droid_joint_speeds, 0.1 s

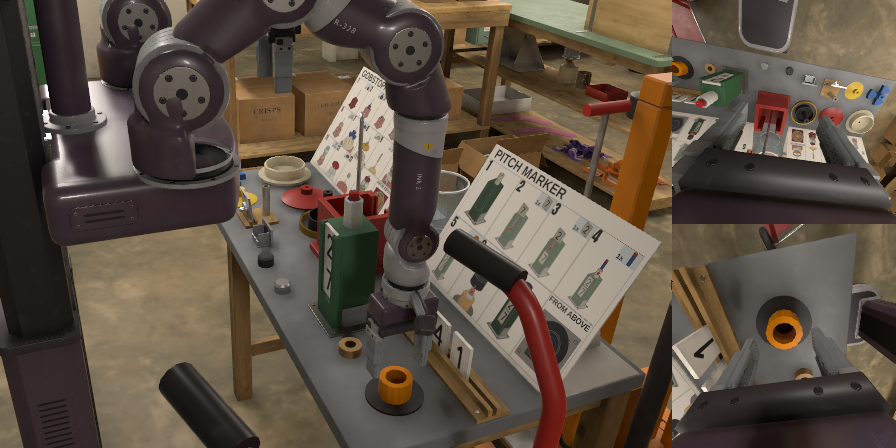R joints 11 45 58 76 -2 2 -100, 352 -246 65, -1 0 -100, -100 -2 1, 72. L joints -3 0 5 141 0 34 3, 290 176 401, 0 0 -100, 0 100 0, 94. Torso joints 854. Base. Camera -76 -965 743, 35 81 -47, 92 -38 4

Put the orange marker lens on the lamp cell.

[0.00, 0.00, 0.01, -0.02, -0.01, 0.01, 0.01, 0.24, 0.00, 0.01, 0.00, -0.01, 0.00, 0.00, 0.00, 0.00, 0.000, 0.000, 0.000, 0.00]
